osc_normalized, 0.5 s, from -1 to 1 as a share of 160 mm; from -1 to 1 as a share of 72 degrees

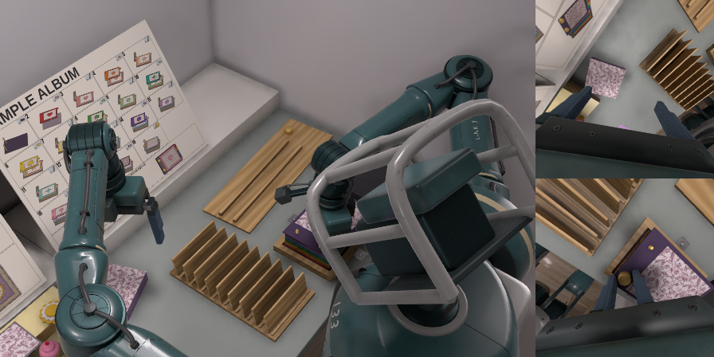R 305 -193 67, 1 1 -100, 82 -58 1, 28. L 545 77 154, -13 -3 -99, -84 -53 13, 110. Base. Camera -120 503 1037, 45 -55 -70, -77 -63 0

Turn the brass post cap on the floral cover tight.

[0.000, 0.000, 0.000, 0.000, 0.000, 0.003, 0.71, 0.000, 0.000, 0.000, 0.000, 0.000, 0.000, -0.99, 0.000, 0.000, 0.000]
